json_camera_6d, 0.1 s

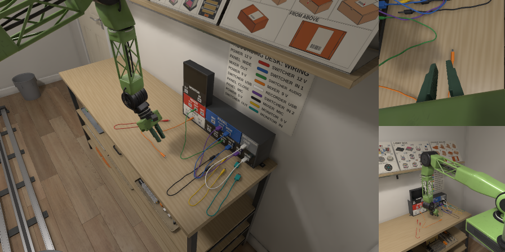R -131 69 1138, 48 83 29, -56 54 -62, 20. Base. Camera 1676, 1 -76 -65
{"arm": {"position": [-0.131, 0.069, 1.138], "rotation": [0.675, -0.136, -0.726, -0.563, 0.541, -0.625], "gripper": 0.020}, "base": [0.000, 0.000, 0.000]}

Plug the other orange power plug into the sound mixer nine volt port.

{"arm": {"position": [-0.130, 0.094, 1.120], "rotation": [0.599, -0.071, -0.798, -0.686, 0.469, -0.557], "gripper": 0.020}, "base": [0.000, 0.000, 0.000]}
